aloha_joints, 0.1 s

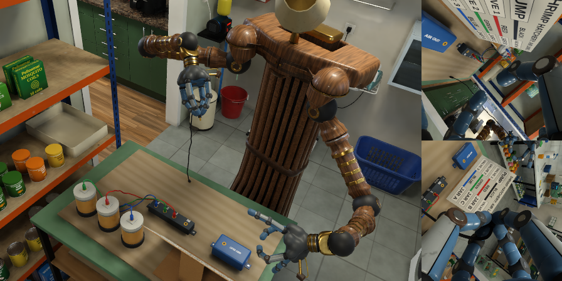R joints 57 86 -56 136 98 -69 61, 527 -45 557, 33 68 -66, 81 15 56, 7, tips 0 -14 178, 13 0 179, 1 12 179, -14 -1 178. L joints 88 50 -68 104 104 -82 -148, 630 414 292, 40 -77 -50, 90 43 5, 28, tips 0 24 163, 146 0 158, 0 -24 163, -146 0 157. Torso joints 438. Base. Camera 1339 731 1364, -58 -50 -65, -71 69 11
[1.537, 0.874, -1.191, 1.815, 1.812, -1.436, -2.591, 0.14, 0.000, 0.024, 0.163, 0.146, 0.000, 0.158, 0.000, -0.024, 0.163, -0.146, 0.000, 0.157, 0.988, 1.508, -0.973, 2.381, 1.705, -1.209, 1.063, 0.03, 0.000, -0.014, 0.178, 0.013, 0.000, 0.179, 0.001, 0.012, 0.179, -0.014, -0.001, 0.178, 0.438, 0.000, 0.000, 0.000]

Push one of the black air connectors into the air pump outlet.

[1.535, 0.877, -1.188, 1.816, 1.815, -1.436, -2.587, 0.14, 0.000, 0.024, 0.163, 0.146, 0.000, 0.158, 0.000, -0.024, 0.163, -0.146, 0.000, 0.157, 0.896, 1.549, -1.071, 2.356, 1.629, -1.218, 1.114, 0.00, 0.000, 0.012, 0.161, -0.024, -0.001, 0.151, 0.002, -0.024, 0.152, 0.025, 0.000, 0.148, 0.435, 0.000, 0.000, 0.000]
